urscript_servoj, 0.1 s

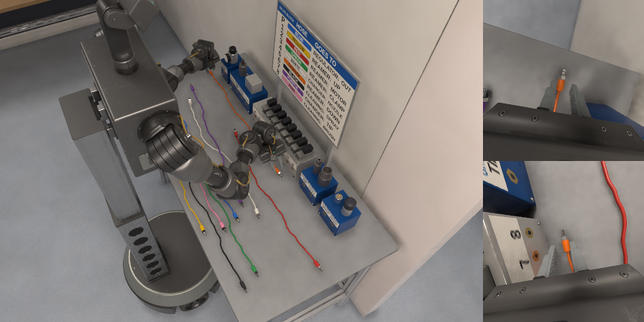R joints 25 2 -53 71 31 -92 111, 524 -122 37, 20 -30 -93, -98 3 -21, 25. L joints 20 12 22 67 22 -70 46, 525 571 39, 21 30 -93, 98 1 22, 26. Torso joints 936. Base. Camera -52 -906 1437, 26 51 -82, 89 -46 0
servoj([0.4426, 0.0349, -0.9207, 1.2422, 0.5331, -1.6019, 1.9434]) # right
rq_move(196) # right
servoj([0.3413, 0.2141, 0.3885, 1.1651, 0.3862, -1.2157, 0.7990]) # left
rq_move(195) # left
set_torso([0.936])
set_base([0.000, 0.000, 0.0000])

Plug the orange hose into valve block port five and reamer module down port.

servoj([0.4292, 0.0244, -0.9020, 1.1965, 0.5271, -1.5465, 1.9394]) # right
servoj([0.3506, 0.2063, 0.4002, 1.1142, 0.3735, -1.1680, 0.8048]) # left
set_base([0.000, 0.000, 0.0001])
